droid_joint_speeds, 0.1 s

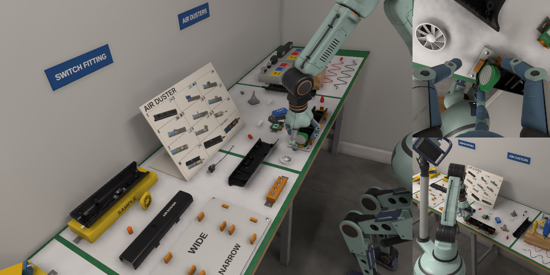R joints -47 23 114 -25 46 142, 294 273 847, 5 -21 -98, 23 -95 21, 77, tips 0 -46 147, 41 23 147, -41 23 147. Torso joints 202. Base. Camera -186 1091 1498, 65 -52 -55, -68 -72 -12

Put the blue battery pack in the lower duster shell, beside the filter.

[-0.01, -0.05, 0.00, 0.02, 0.05, -0.03, 0.46, 0.000, 0.000, 0.000, 0.000, 0.000, 0.000, 0.000, 0.000, 0.000, 0.000, 0.000, 0.000, 0.00]
